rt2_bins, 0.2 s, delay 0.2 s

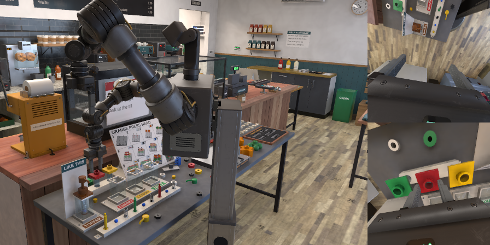R 547 -175 138, 0 0 -100, -51 -86 0, 44. L 438 180 564, 0 0 -100, -87 50 0, 110. Base. Camera -60 1241 856, 10 -95 -29, -99 -12 3

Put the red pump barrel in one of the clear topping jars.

0 128 128 126 128 127 127 152 128 128 128 128 128 128 0 128 128 128
